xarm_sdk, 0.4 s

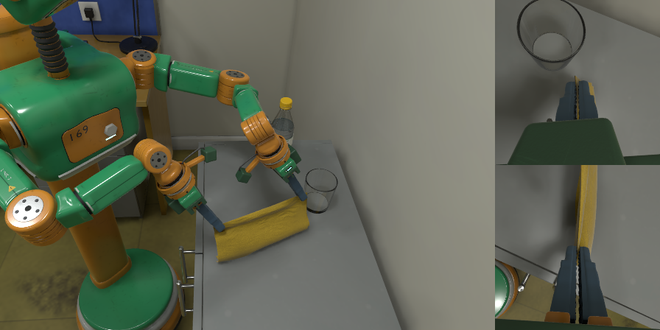R 421 79 95, 37 34 -87, 89 -38 23, 3. L 504 275 95, 36 35 -86, 89 -39 22, 3. Camera 760 -264 738, -45 57 -69, 76 65 5
right.set_servo_cartesian([420.8, 79.3, 95.2, 165.1, -26.1, 73.6])
right.set_gripper_position(29)
left.set_servo_cartesian([503.5, 274.7, 95.2, 165.8, -27.1, 72.8])
left.set_gripper_position(29)

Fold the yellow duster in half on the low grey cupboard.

right.set_servo_cartesian([379.6, 97.8, 54.9, 147.7, -23.1, 81.3])
right.set_gripper_position(55)
left.set_servo_cartesian([462.0, 292.4, 53.5, 148.3, -23.3, 80.7])
left.set_gripper_position(60)
